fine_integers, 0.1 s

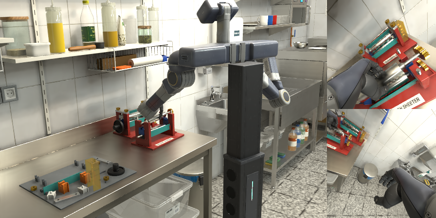R 282 -462 360, 0 0 -100, 100 0 0, 39, tips 15 20 125, 21 74 125, 4 75 126, -12 74 122, -28 76 109. L 590 21 160, 0 0 -100, -97 -26 0, 33, tips 16 -23 124, 22 -71 125, 4 -71 126, -12 -70 122, -28 -66 109. Base. Camera -1162 1144 768, 80 -54 -26, -56 -83 -3
28214,-46172,36019,-22191,-22190,14,3947,1477,1967,12492,2092,7370,12510,366,7457,12562,-1240,7418,12207,-2776,7643,10938,58960,2119,15989,24951,-19079,-28,3258,1566,-2300,12415,2168,-7063,12521,357,-7052,12579,-1244,-7024,12209,-2760,-6617,10885,0,0,0

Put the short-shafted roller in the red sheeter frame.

28145,-46062,36071,-22202,-22204,43,3967,1469,1969,12491,2089,7376,12508,363,7440,12557,-1242,7401,12203,-2783,7594,10939,58902,2334,14719,24951,-19092,39,1770,1577,-6803,10315,2001,-4392,11602,420,-5532,12045,-1173,-6179,11983,-2667,-6407,10844,-1,-2,-3
